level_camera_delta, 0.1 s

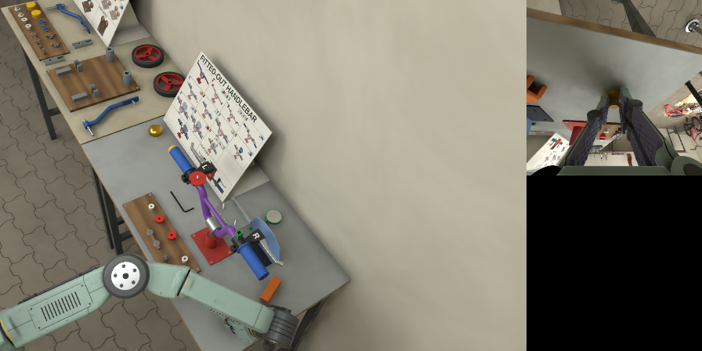R 83 1234 478, -41 82 39, -70 -1 -72, 16. Base. Camera 1263, 11 78 62, 99 -14 0

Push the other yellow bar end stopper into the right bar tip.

R500489499491500494484 B500500500
